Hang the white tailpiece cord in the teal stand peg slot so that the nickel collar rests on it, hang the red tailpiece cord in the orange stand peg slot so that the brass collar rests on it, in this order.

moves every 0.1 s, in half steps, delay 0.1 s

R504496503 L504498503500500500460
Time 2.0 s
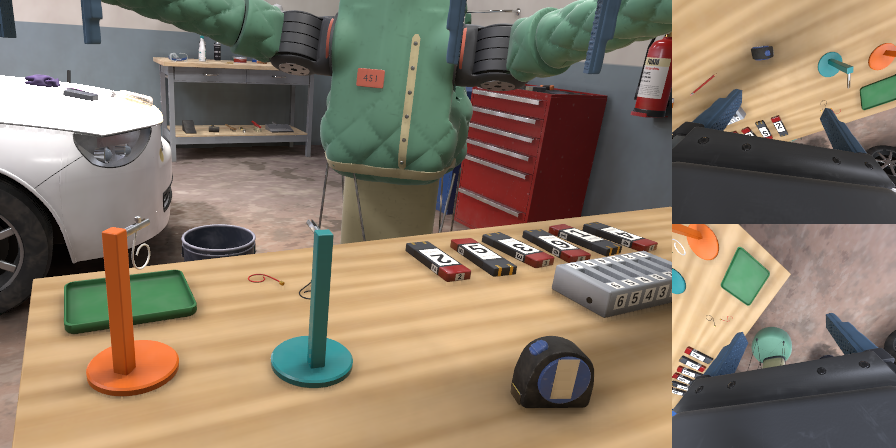C519 R408508429500600500402500521110e357471545 L538506380500600500402500521110e639467457

L495500503500500500460
L479506501498500501460
L450516502495500503460
L422526499492502502462
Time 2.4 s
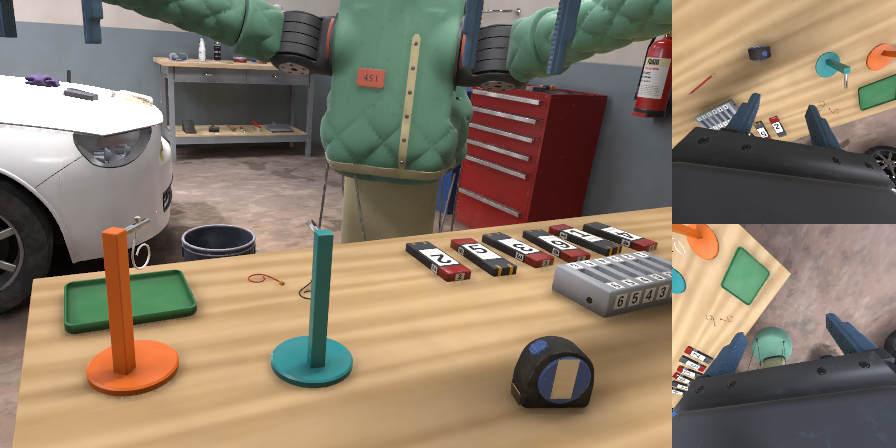C519 R408508429500600500402500521110e357471545 L535507380500600499402500521054e638467456

R501498502 L402534500492502502500
L394534500492502502500e410516470
L392534501490500503500e407516471
L389536500488500503500e404516475
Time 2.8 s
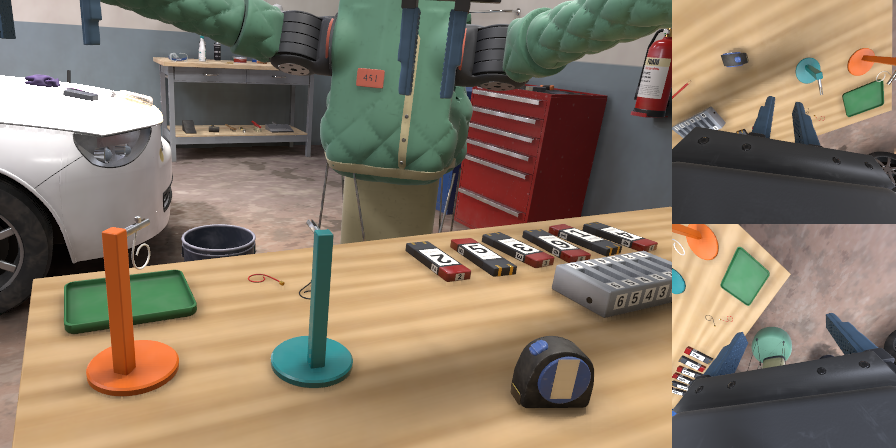C519 R407509429500600500402500521110e357471545 L515514380499600494403500522026e625469452

L394538500488500503500
R505494502 L394534500490502503500
L391536499490502503500
L389536500491502504500
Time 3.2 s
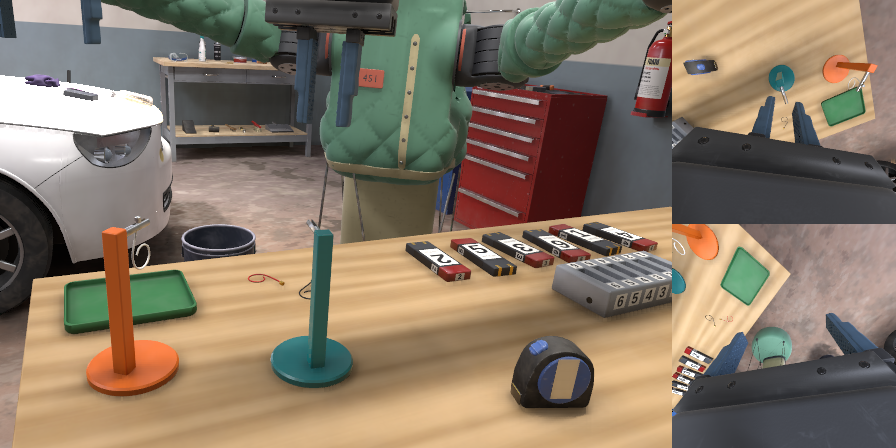C519 R408508429500600500402500521110e357471545 L491522379497599487403501523026e608470448

L394536500491500504500
L389536500488502503500e384524493
L394536500488502503500
L402532500490502503500
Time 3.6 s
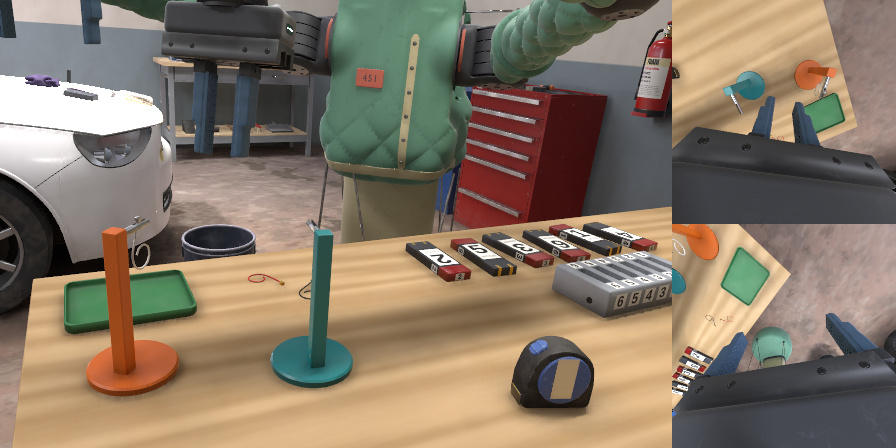C519 R407508429500600500402500521110e357470544 L468530379496598480403500524026e588474446

L418532499493500503500
L435528498493500503500
L461522497495500503500
L481518498
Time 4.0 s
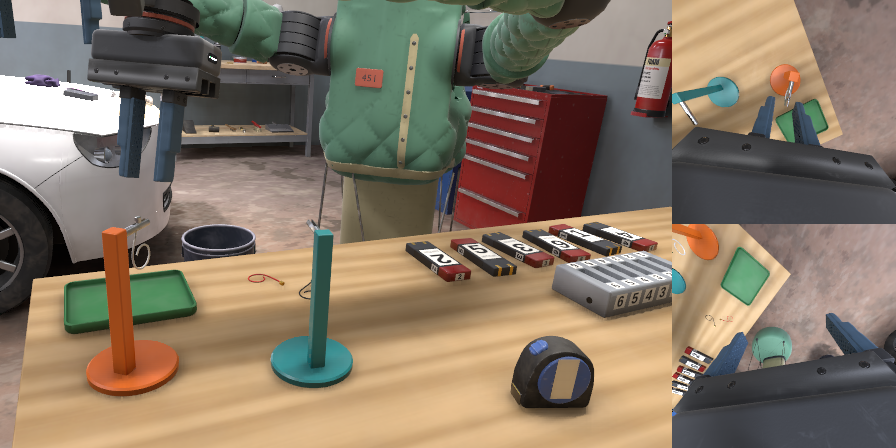C519 R407508429500600500402500521110e357470544 L452537378494597476403500524026e572478447

L496512497
L502506499
L503502501
hold
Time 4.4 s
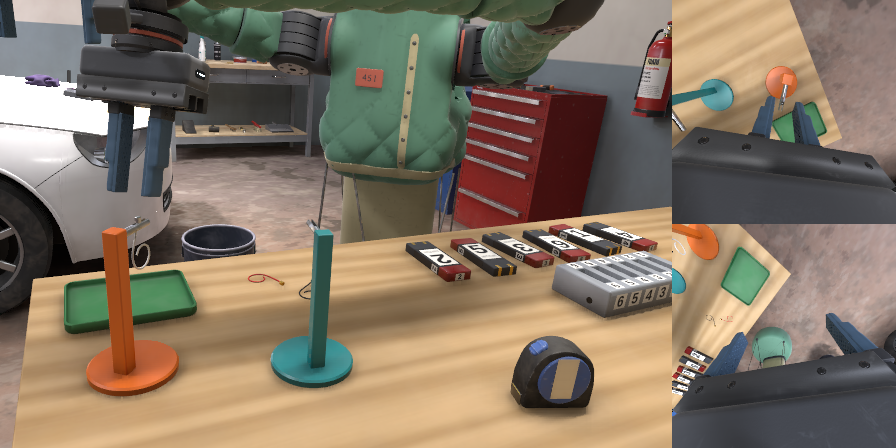C519 R408508429500600500402500521110e357470544 L450540378494597475403500524026e569480447

hold
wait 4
L505494502
L506492504
hold
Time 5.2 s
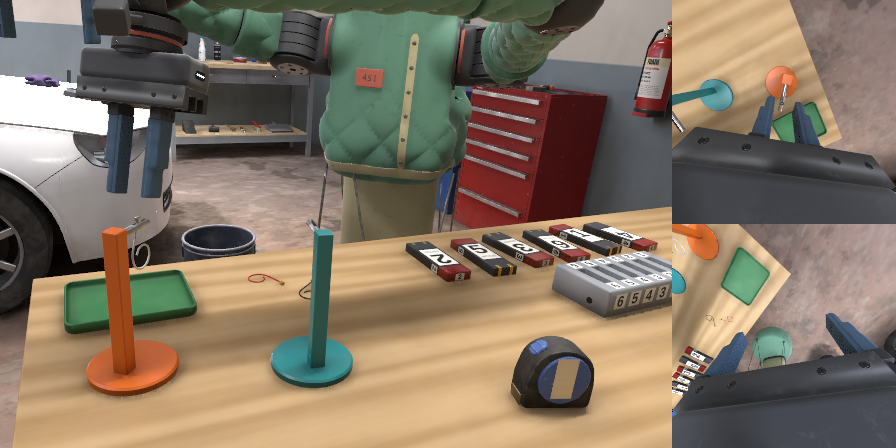C519 R408508429500600500402500521110e357470544 L450540378494597475403500524026e569480447

hold
L504496503
hold
L504498503500500500497
L503502501
L502508499
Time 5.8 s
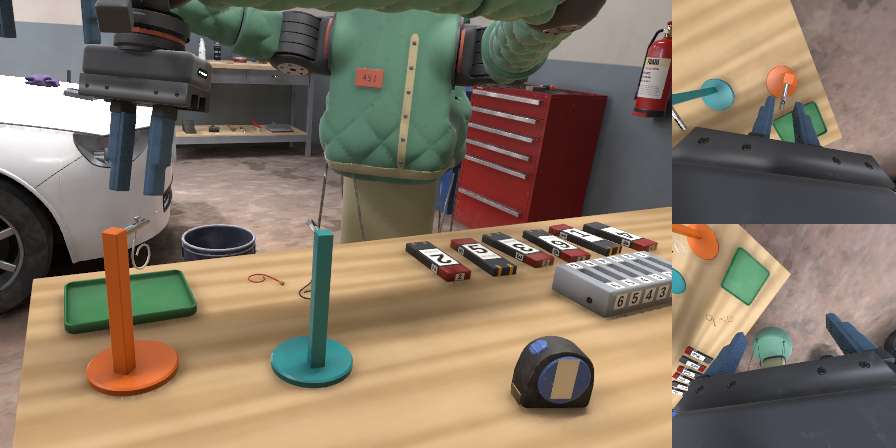C519 R408508429500600500402500521110e357470544 L451540378494597475403500524026e570480447

L501516497500500500497
L501524497
L501522497
L501516497
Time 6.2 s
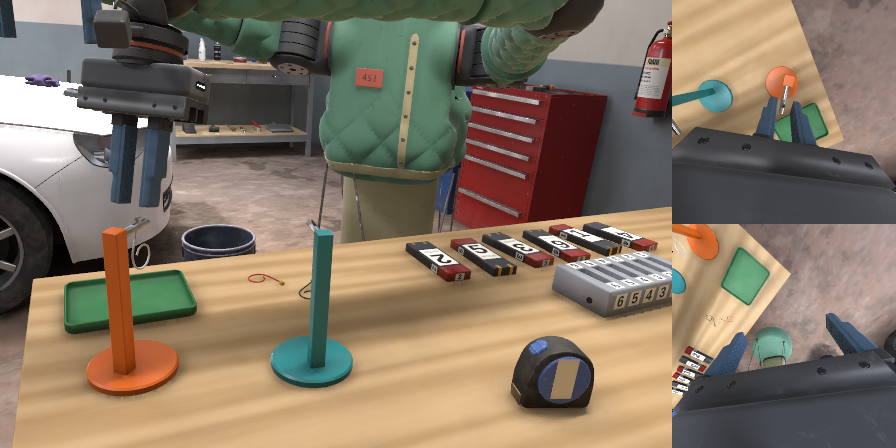C519 R408508429500600500402500521110e357470544 L450544377494597475403500524020e569482446

L502508499
L503504501
hold
L504496503498500501497
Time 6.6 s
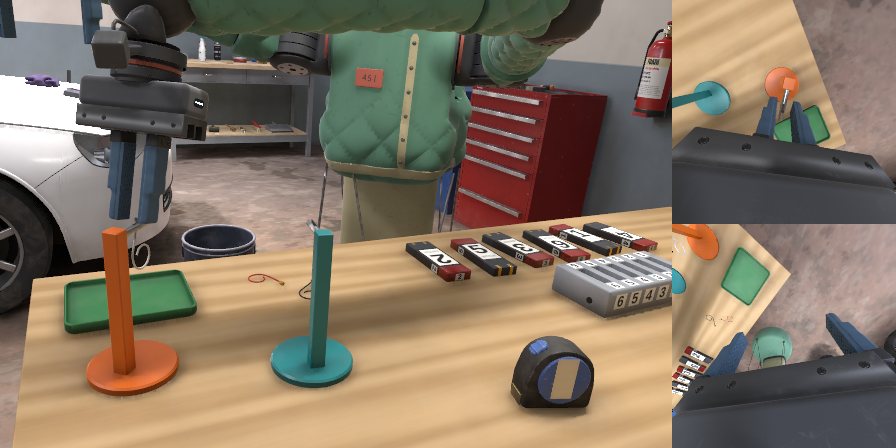C519 R408508429500600500402500521110e357470544 L450547376494597475403500524020e568483446

hold
L503496501
L503496501500500500497
L503498501500500500497
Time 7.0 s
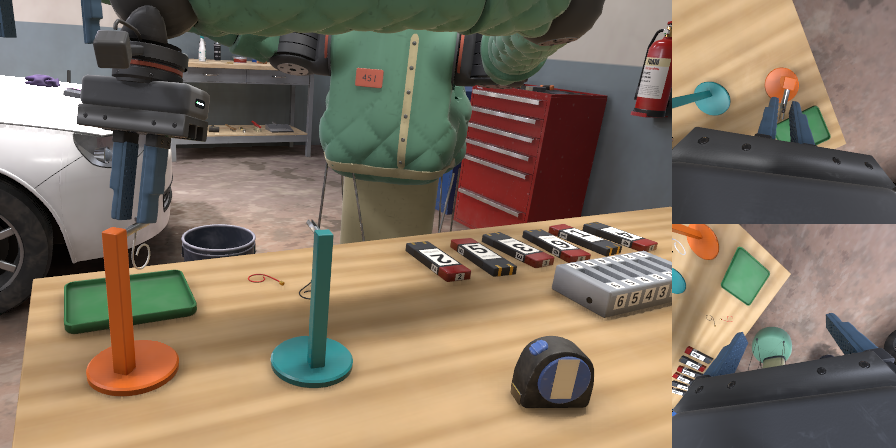C519 R408508429500600500402500521110e357470544 L450547376494596475403500524017e569483446

L504496503500500500497
L504496503500500500497
L502496504500500500497
L501496502500500500497
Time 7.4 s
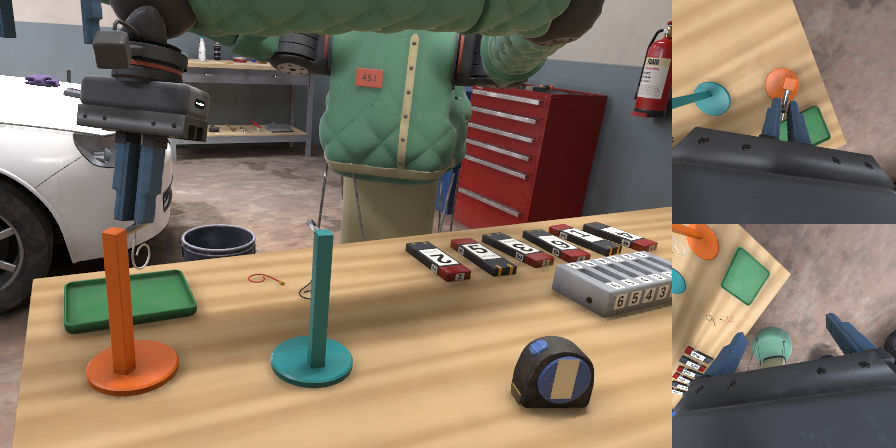C519 R408508429500600500402500521110e357470544 L450547376494597475403500524011e569483446

hold
L504496503500500500497
hold
hold
